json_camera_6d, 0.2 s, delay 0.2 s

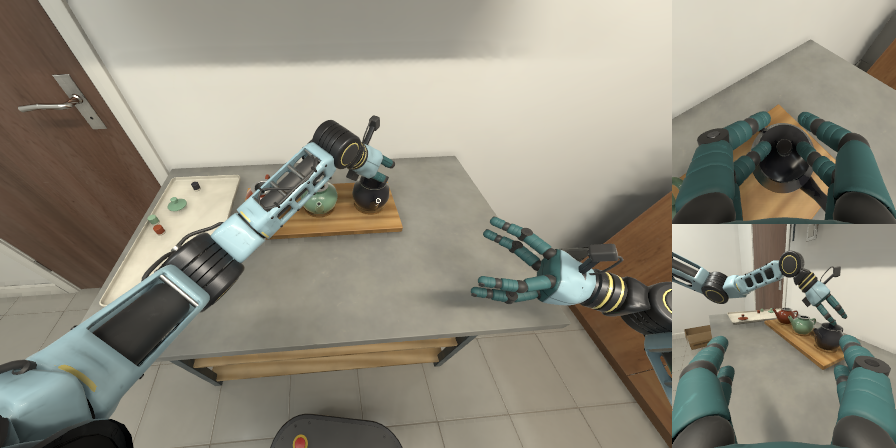R 266 56 439, -88 -30 38, 47 -71 53, 112, tips 19 -66 131, 19 66 131, -19 66 131, -19 -66 131. L 103 -145 653, 47 -1 89, 79 45 -41, 27, tips 19 22 131, 19 -22 131, -19 -22 131, -19 22 131. Base. Camera 530, 0 -67 -74
{"right": {"position": [0.266, 0.056, 0.439], "rotation": [-0.107, -0.642, -0.759, 0.467, -0.706, 0.532], "gripper": 0.112, "thumb": [0.019, -0.066, 0.131], "index": [0.019, 0.066, 0.131], "middle": [-0.019, 0.066, 0.131], "ring": [-0.019, -0.066, 0.131]}, "left": {"position": [0.103, -0.145, 0.653], "rotation": [0.397, -0.892, -0.218, 0.791, 0.453, -0.411], "gripper": 0.027, "thumb": [0.019, 0.022, 0.131], "index": [0.019, -0.022, 0.131], "middle": [-0.019, -0.022, 0.131], "ring": [-0.019, 0.022, 0.131]}, "base": [0.000, 0.000, 0.000]}

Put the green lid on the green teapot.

{"right": {"position": [0.266, 0.056, 0.439], "rotation": [-0.108, -0.641, -0.760, 0.467, -0.707, 0.531], "gripper": 0.112, "thumb": [0.019, -0.066, 0.131], "index": [0.019, 0.066, 0.131], "middle": [-0.019, 0.066, 0.131], "ring": [-0.019, -0.066, 0.131]}, "left": {"position": [0.058, -0.166, 0.628], "rotation": [0.372, -0.907, -0.200, 0.825, 0.421, -0.377], "gripper": 0.027, "thumb": [0.019, 0.021, 0.131], "index": [0.019, -0.021, 0.131], "middle": [-0.019, -0.022, 0.131], "ring": [-0.019, 0.022, 0.131]}, "base": [0.000, 0.000, 0.000]}
